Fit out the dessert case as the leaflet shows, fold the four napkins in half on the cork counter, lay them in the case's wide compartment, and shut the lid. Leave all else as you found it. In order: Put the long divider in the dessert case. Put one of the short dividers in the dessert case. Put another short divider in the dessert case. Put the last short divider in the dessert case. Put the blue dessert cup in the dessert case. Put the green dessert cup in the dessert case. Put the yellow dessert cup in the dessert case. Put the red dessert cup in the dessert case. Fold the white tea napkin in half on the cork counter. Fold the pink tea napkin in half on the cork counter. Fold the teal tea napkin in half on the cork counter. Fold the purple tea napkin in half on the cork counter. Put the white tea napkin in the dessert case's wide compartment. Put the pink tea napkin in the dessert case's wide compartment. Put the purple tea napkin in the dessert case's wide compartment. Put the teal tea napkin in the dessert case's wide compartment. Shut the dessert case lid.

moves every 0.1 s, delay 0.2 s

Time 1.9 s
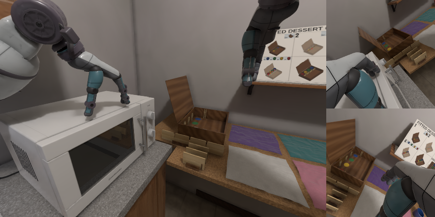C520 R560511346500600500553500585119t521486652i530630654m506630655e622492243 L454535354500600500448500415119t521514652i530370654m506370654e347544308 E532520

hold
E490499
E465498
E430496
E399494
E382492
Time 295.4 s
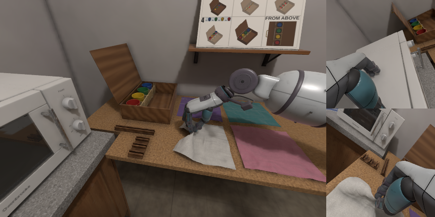C532 R530590356489599504402489517000t522547653i530563655m506560653e654550288 L378529287500600500521500402119t521514652i530370654m506370654e333538180 E488531

R510490499501500506500
R511490499501500506500i500489496
R510492498501500507500
R510492498501500507500
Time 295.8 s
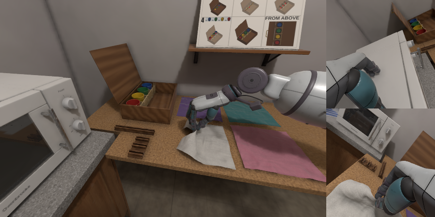C532 R533587356482598505403481517000t522547653i529563655m506560653e657549283 L378529287500600500521500402119t521514652i530370654m506370654e333538180 E488531

R511493498501500506500
R513495498501500506500
R514497497501499507500
R514498497501500507500
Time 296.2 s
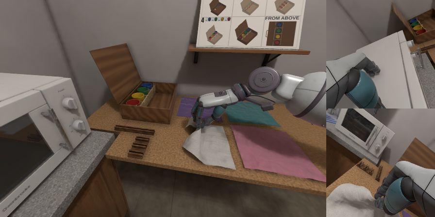C532 R537583355473596507405472517000t522547653i530562655m506560653e661549276 L378529287500600500521500402119t521514652i530370654m506370654e333539180 E488531

R514498497501500506500
R513498498501500506500
R512498498500500506500
R510498498500500505500t501514495
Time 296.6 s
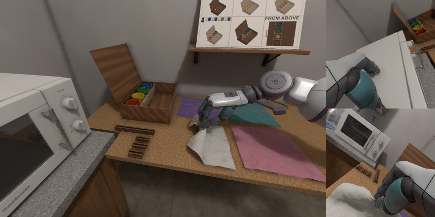C532 R542582354464593509408463516000t522547653i530562655m506560653e665548268 L378529287500600500521500402119t521514652i530370654m506370654e333539180 E488531

R506499499
hold
hold
hold
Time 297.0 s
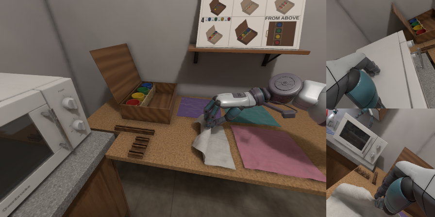C532 R546581353458590509411457516000t522547653i530562655m506560653e667547263 L378529287500600500521500402119t521514652i530370654m506370654e333538180 E488531

hold
hold
hold
hold
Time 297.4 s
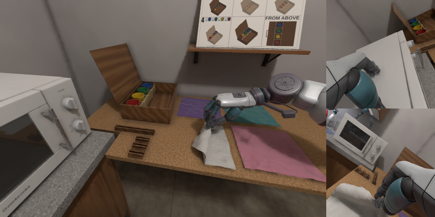C532 R546581353458591509411457516000t522547653i530562655m506560653e667547264 L378529287500600500521500402119t521514652i530370654m506370654e333538180 E488531

hold
hold
hold
hold
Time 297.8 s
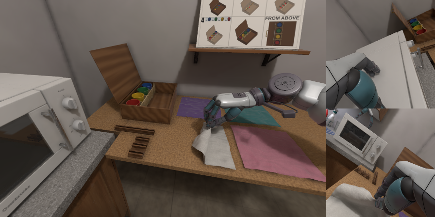C532 R546581353458591509411457516000t522547653i530562655m506560653e667547264 L378529287500600500521500402119t521514652i530370654m506370654e333538180 E488531

hold
hold
hold
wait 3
Re500505499
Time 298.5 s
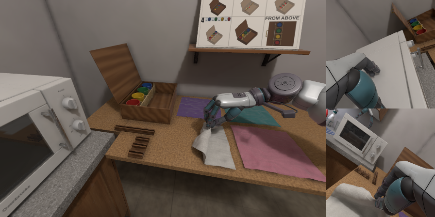C532 R546581353458591509411457516000t522547653i530562655m506560653e667547264 L378529287500600500521500402119t521514652i530370654m506370654e333538180 E488531

hold
Re500506499
hold
Re500507499
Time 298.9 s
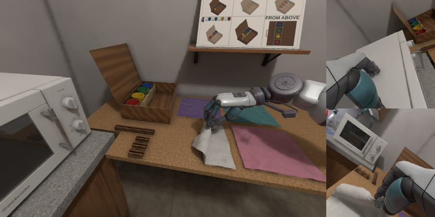C532 R546581353458591509411458516000t522547653i530562655m506560653e667548264 L378529287500600500521500402119t521514652i530370654m506370654e333538180 E488531

hold
Re500510499
hold
Re499507501
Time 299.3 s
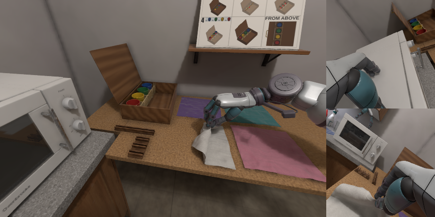C532 R546581353458590509411457516000t522547653i530562655m506560653e667550264 L378529287500600500521500402119t521514652i530370654m506370654e333538180 E488531

Re499507501
Re499511500
hold
Re499510500
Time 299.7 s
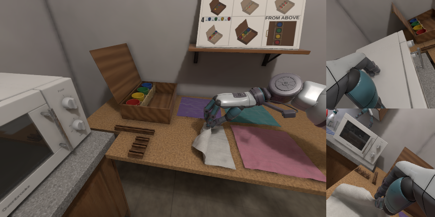C532 R546581353458590509411457516000t522547653i530562655m506560653e666553264 L378529287500600500521500402119t521514652i530370654m506370654e333538180 E488531

Re499511500
Re497514502
Re498515500
Re497516501
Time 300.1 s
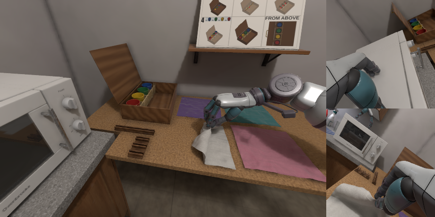C532 R546581353458590509411457516000t522547653i530562655m506560653e666557264 L378529287500600500521500402119t521514652i530370654m506370654e333538180 E488531

Re497516501
Re496519501
Re495519502
Re494521502
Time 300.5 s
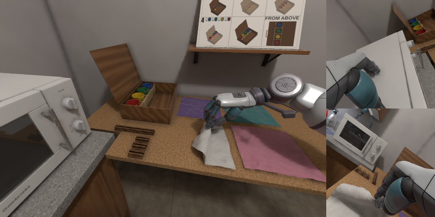C532 R546581353458590509411457516000t522547653i530562655m506560653e665563264 L378529287500600500521500402119t521514652i530370654m506370654e333538180 E488531

Re493523503
R500500500e492525503
Re491527503
R501500500501500500500e490527502
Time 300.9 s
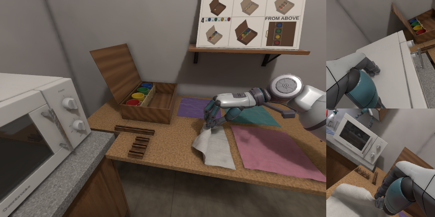C532 R546581353458590509411457516000t522547653i530562655m506560653e662572265 L378529287500600500521500402119t521514652i530370654m506370654e333539180 E488531

R505503499501500502500e495520495
R510505498502501504500
R515508496503501506500
R518509495504501507500
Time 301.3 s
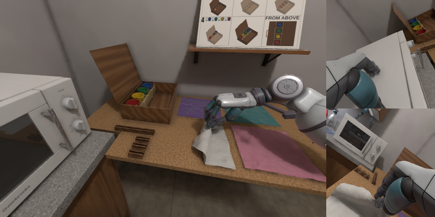C532 R547581353457590510412456516000t522547653i530562655m506560653e659582265 L378529287500600500521500402119t521514652i530370654m506370654e333538180 E488531

R520511495504501508500
R520512496504501508500
R517515497503501507500e494527476
R513518498502501505500
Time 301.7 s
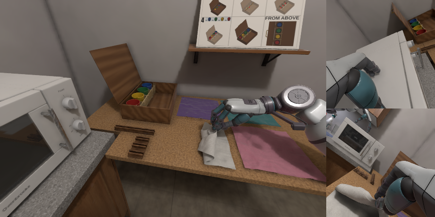C532 R553585352449585515417447515000t522547653i530562655m506560653e660588254 L378529287501600500521500402119t521514652i530370654m506370654e333539180 E488531

R511520498502501504500
R510521498502501504500
R509518499502501504500
R507514499502501503500
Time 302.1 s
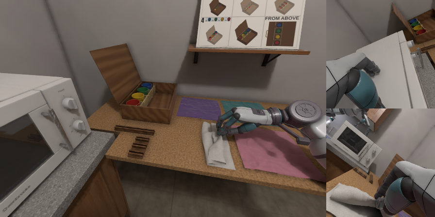C532 R559590351442580519421440514000t522547653i530562655m506560653e657600245 L378529287500600500521500402119t521514652i530370654m506370654e333539180 E488531

R503508499
hold
R500500500
hold
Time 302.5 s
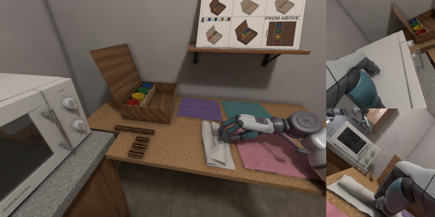C532 R562597350439576522425435513000t522547653i530562655m506560653e654608240 L378529287500600500521500402119t521514652i530370654m506370654e333539180 E488531

hold
hold
hold
Re506491500
Re514478499
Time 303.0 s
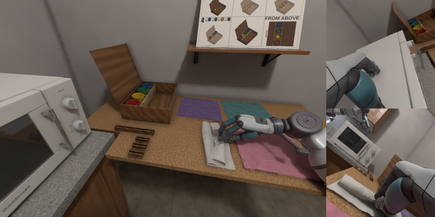C532 R562597350439576522425436513000t522547653i530562655m506560653e654607240 L378529287500600500521500402119t521514652i530370654m506370654e333539180 E488531

R500499500e519467498
R499500500e519464499
R499500500e518464500
Re516465500
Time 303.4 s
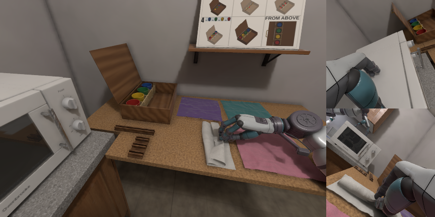C532 R562597350439576522425436513000t522547653i530562655m506560653e659600240 L378529287500600500521500402119t521514652i530370654m506370654e333539180 E488531

Re514465501
Re512466502
Re511467502
R499500500
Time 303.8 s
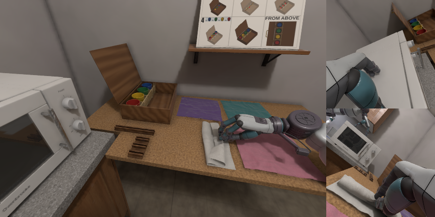C532 R562597351439576522425436513000t522547653i530562655m506560653e666585240 L378529287500600500521500402119t521514652i530370654m506370654e333538180 E488531

R499500500e503490501
hold
hold
hold
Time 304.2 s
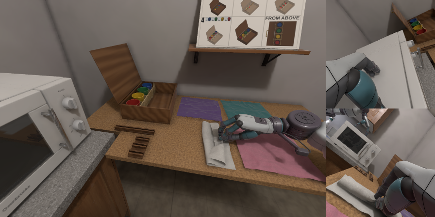C532 R562597350439576522425436513000t522547653i530562655m506560653e669576241 L378529287500600500521500402119t521514652i530370654m506370654e333538180 E488531

hold
Rt501513496i499491496
R500499500t501507497i499498498m500504500e498505500
Rt500497500i500511501m500513501e497509500
Rt500491500i500516501m500513500
Rt500489501i500516500m500515501
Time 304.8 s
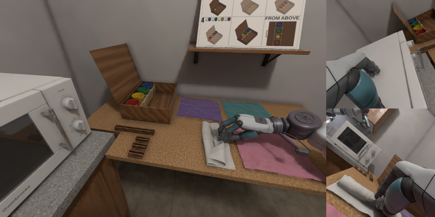C532 R562597350439576522425436513000t522547653i530563655m506560653e668576241 L378529287500600500521500402119t521514652i530370654m506370654e333538180 E488531

Ri500508500m500509501
Rt500497500m500505501
Ri500499500
hold
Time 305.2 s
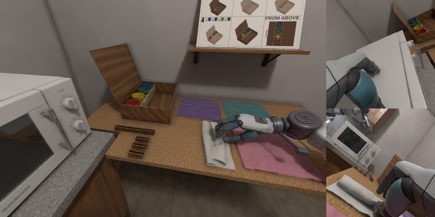C532 R562597350439576522425436513021t521538653i530579655m506578654e668578241 L378529287500600500521500402119t521514652i530370654m506370654e333538180 E488531

R500499500e498505500
Re498507499
R500498500
R501498500t500497501i500502500m500503500
R501496500
